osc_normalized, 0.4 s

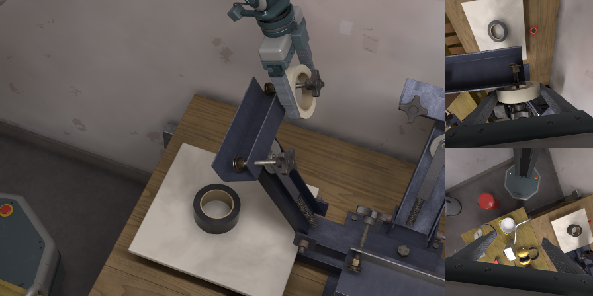R 523 25 658, 0 0 -100, 0 100 0, 128. L 621 727 539, 34 19 -92, -53 85 -2, 108. Camera 1173 54 1556, -43 37 -82, 61 79 4

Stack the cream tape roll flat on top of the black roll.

[-0.005, -0.004, 0.002, 0.000, 0.000, 0.000, -1.00, 0.143, 0.090, 0.194, 0.183, -0.291, -0.008, -0.52]
